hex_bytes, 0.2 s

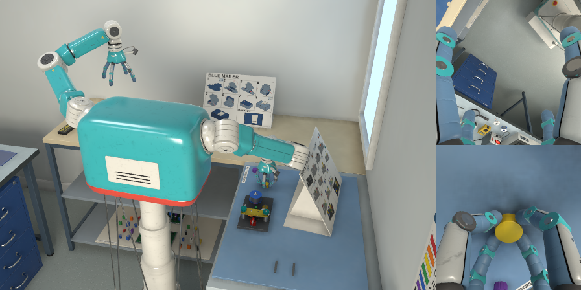R 221 1151 1666, 0 100 -1, -94 0 35, 26, tips 0 -19 124, 20 0 124, 0 21 124, -20 0 124. L -441 689 1823, 0 100 0, 96 0 -27, 126, tips 0 73 123, 73 0 123, 0 -73 123, -73 0 123. Base. Camera 1175, 0 49 87, 100 0 0

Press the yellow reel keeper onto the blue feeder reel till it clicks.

800800800800800800ED380086E7BC75C8007AC80075E7AC8A48007AC800800800800800800000800800800800800800800800800800800800800800800
